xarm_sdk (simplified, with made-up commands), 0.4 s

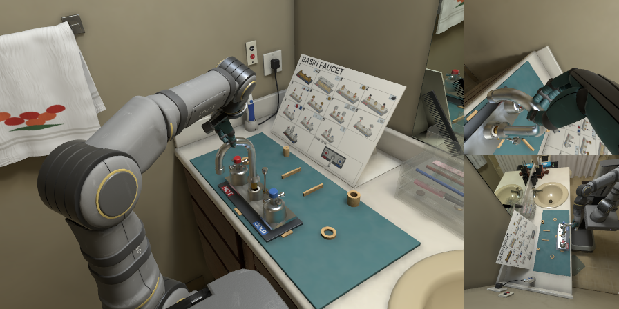R 311 -292 235, 0 -21 -98, 100 2 0, 13, tips 13 28 104, 19 54 105, 6 53 105. Base. Camera -302 -14 630, 77 -35 -54, -47 -87 -11
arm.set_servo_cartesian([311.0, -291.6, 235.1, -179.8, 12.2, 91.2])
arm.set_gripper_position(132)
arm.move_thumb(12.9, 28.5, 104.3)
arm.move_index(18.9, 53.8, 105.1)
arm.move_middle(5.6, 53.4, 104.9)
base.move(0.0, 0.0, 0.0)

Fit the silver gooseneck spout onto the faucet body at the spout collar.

arm.set_servo_cartesian([310.8, -290.7, 222.1, -179.7, 12.6, 91.4])
arm.set_gripper_position(0)
arm.move_thumb(14.9, 57.5, 90.3)
arm.move_index(17.2, 37.9, 99.1)
arm.move_middle(4.6, 39.0, 98.3)
base.move(-0.1, -0.1, 0.0)
